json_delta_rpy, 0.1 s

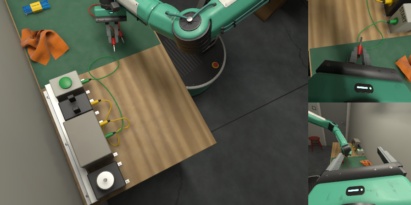R 410 -430 1218, 55 83 -8, 79 -48 38, 110. L 557 -25 878, 30 51 -80, 86 -51 0, 15. Base. Camera 831 419 1706, -27 -17 -95, -77 63 11

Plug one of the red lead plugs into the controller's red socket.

{"left": {"position": {"x": 8.8, "y": 22.0, "z": 5.1}, "rotation": {"roll": 0.0, "pitch": 0.0, "yaw": -4.0}, "grip": 0.00}}
